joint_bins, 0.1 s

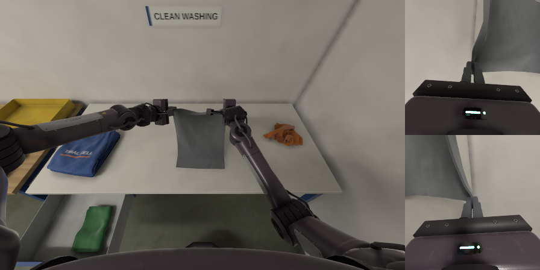R joints 26 5 -25 84 13 -54 -77, 722 -115 1140, 83 0 -56, 56 0 83, 3. L joints 82 44 -107 83 -7 -10 18, 722 142 1139, 75 -42 -51, -56 0 -83, 5. Torso joints 940. Base. Head 0 50. Camera 137 1 1646, 64 0 -77, 0 -100 0

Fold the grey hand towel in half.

128 128 128 127 128 128 128 12 128 128 128 127 128 128 128 17 128 128 128 128 128 128
